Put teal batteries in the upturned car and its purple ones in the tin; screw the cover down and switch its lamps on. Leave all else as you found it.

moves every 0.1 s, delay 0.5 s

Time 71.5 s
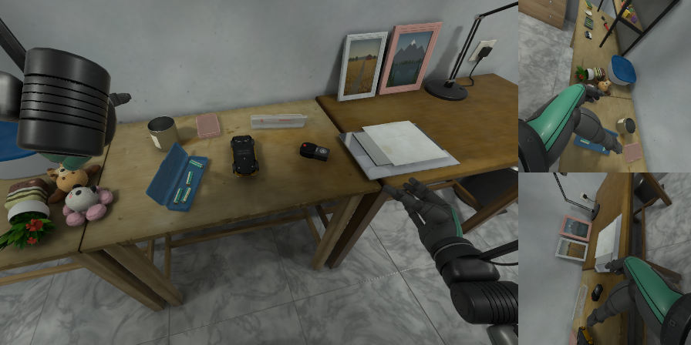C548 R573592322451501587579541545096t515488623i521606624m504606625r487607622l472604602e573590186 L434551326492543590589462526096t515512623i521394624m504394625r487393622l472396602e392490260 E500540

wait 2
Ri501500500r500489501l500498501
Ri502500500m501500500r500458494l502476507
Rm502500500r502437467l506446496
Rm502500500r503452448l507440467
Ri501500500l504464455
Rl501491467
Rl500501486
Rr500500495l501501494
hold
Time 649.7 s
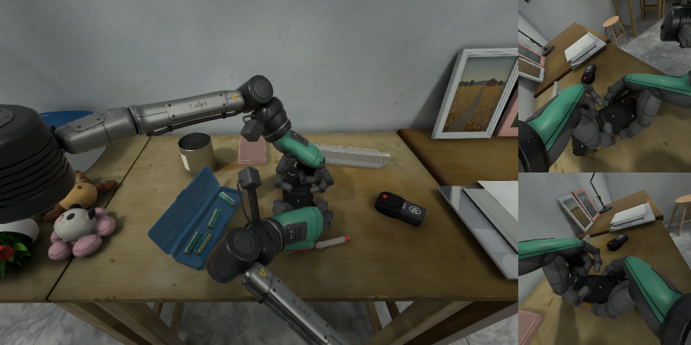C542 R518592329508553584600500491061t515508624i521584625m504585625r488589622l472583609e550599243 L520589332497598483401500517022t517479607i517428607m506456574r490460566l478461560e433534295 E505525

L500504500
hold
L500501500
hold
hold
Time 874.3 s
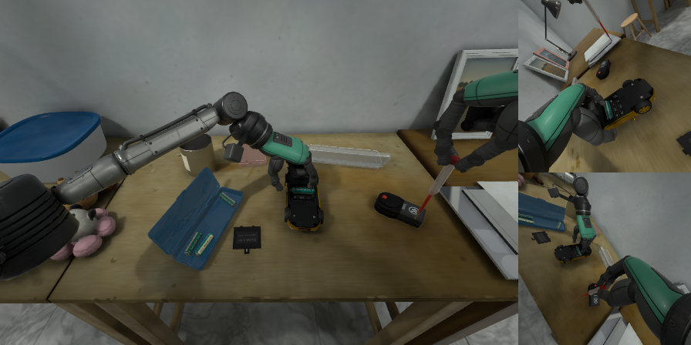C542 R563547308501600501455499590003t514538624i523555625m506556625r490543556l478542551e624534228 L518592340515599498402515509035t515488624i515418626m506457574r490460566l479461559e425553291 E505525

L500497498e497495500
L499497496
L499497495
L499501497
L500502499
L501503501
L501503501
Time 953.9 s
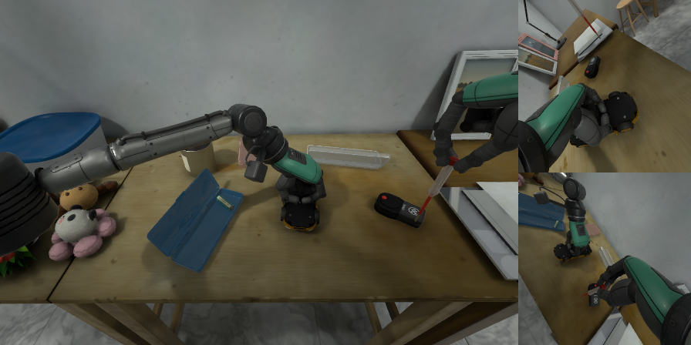C542 R563547308501600501455499590003t515539624i524556625m506556625r490543556l478542551e624534228 L519595330500600500400500503000t518462606i519444608m506457574r490460566l478461559e422545292 E505525

Lt500498498i501505498m500500497r500500497l501500497
Lm500500497
Lt500497499m500500497r500500497l501500497
Lm500500497r500500497
Lm500500497l500500498
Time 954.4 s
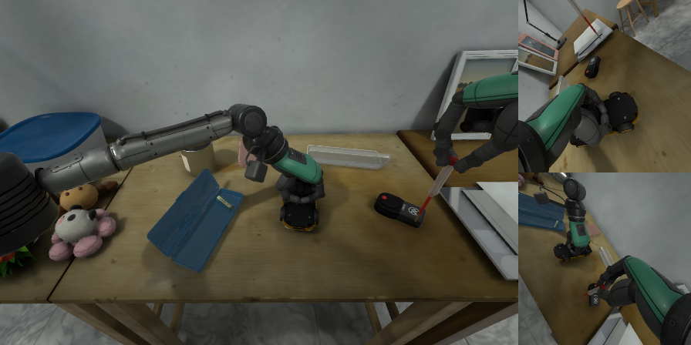C542 R563547308501600501455499590003t515539624i524556625m506556625r490543556l478542551e624534228 L520595330500600500400500503000t518461606i519446608m506457574r490460566l478461559e423545292 E505525

Li500503499m500500497r500500497l500499498
hold
Lm500500497r500499498l500499499
hold
hold
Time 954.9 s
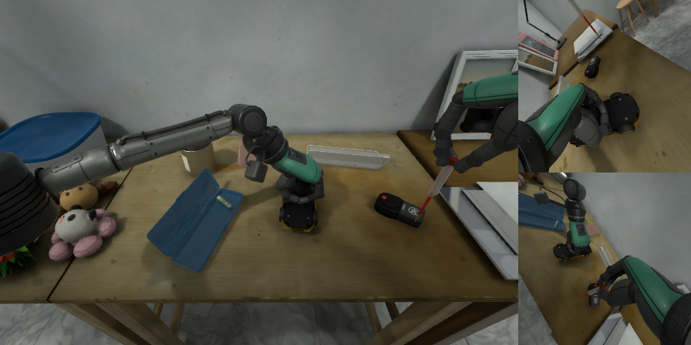C542 R563547308501600501455499590003t515539624i524556625m506556625r490543556l478542551e624534228 L520594330500600500400500503000t518461606i520448607m506457570r490460562l479461555e423545292 E505525

Lm500499499r500499499l500499499
hold
Rt500510497i498492497m500495497
hold
hold
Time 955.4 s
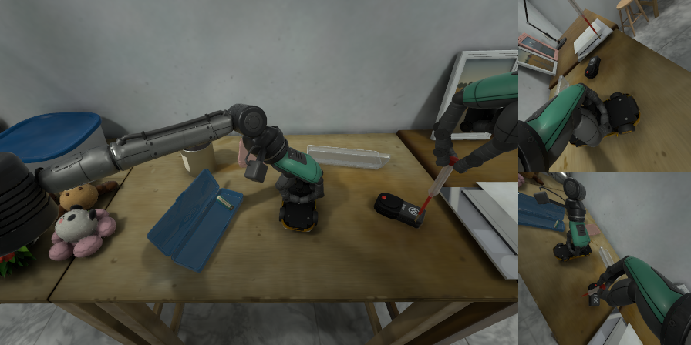C542 R563547308501600501455499590003t515539624i524556625m506556625r490543556l478542551e624534228 L520594330500600500400500503000t517461606i519448607m506457565r490459559l479460553e423545292 E505525

hold
hold
Lt500499499i501498499m500500501r500500501l500500501
Lt500503500i501493500m500500502r500500502l500500502
Lt500504500m500500503r500501503
Li499495501m500500503l501501502
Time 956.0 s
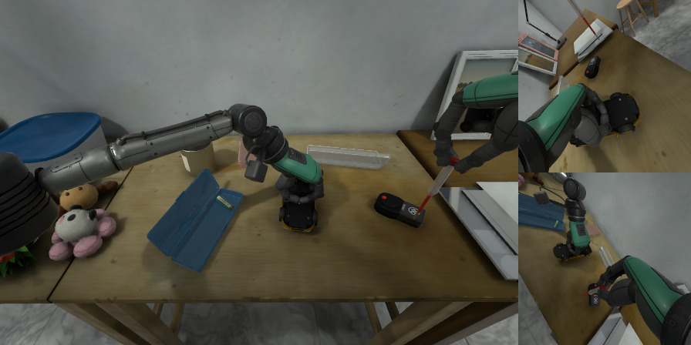C542 R563547308501600501455499590003t514538625i523555625m506556625r490543556l478542551e624534228 L520594330500600500400500503000t517461606i519448607m506456564r490458558l478459552e423545292 E505525

Lt502502500i498498500r500500502
Lm500500502r500500502l500500502
Lt502500500i499501500
Lt501498500i501504500m500500502l500500501
Lt500494499i501507499r500500501
Lt500492498i501508498
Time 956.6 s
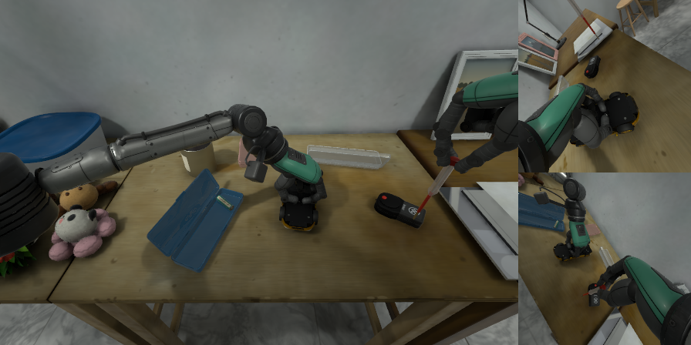C542 R563547308501600501455499590003t514538625i523555625m506556625r490543556l478542551e624534228 L519595330500600500400500503001t517465606i519441608m506456568r490459561l479459555e423545292 E505525

Lt499494499i501506498l500500501
Lm500500501r500500501
Lt498495498
hold
Lt497495498i501505498
Li502505498
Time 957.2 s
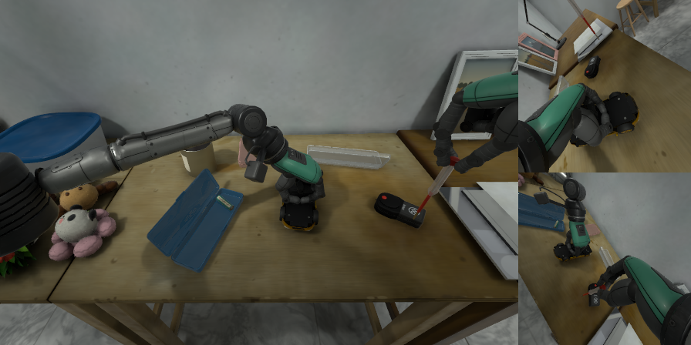C542 R563547308501600501455499590003t514538625i523555625m506556625r490543556l478542551e624534228 L520595330500600500400500503000t519461605i519447607m506456570r490459563l478460557e423545292 E505525

Lt497494498
hold
Lt499494498i500505497
Lt497501500i503499500
Lt494503500i504497500
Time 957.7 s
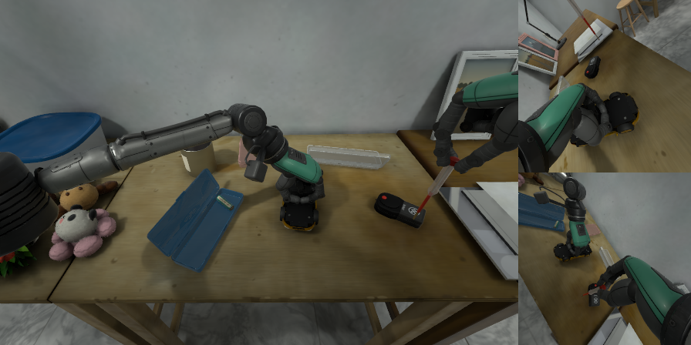C542 R563547308501600501455499590003t514538625i523555625m506556625r490543556l478542551e624534228 L520594330500600500400500503000t518460606i520447608m506456571r490459564l478460557e423545292 E505525

Lt495504500i504496500
Lt499505500i501496500
Lt504504500i496496500
Lt508504500i493496500
Lt508502500i493498500
